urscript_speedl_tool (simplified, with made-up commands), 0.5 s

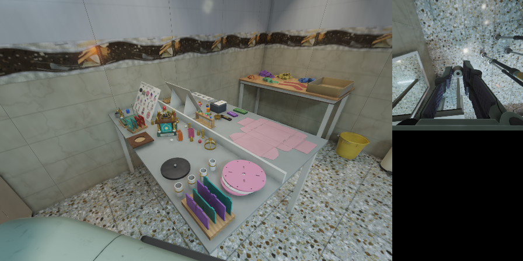R -639 457 -272, 1 100 0, 88 -1 48, 22. Base. Camera 663, -2 51 86, 100 4 0

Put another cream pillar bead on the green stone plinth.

speedl(in_tool([0.000, 0.000, 0.000, 0.00, 0.00, 0.00]), a=5)
rq_move(226)
set_base([0.214, -0.030, -0.575])
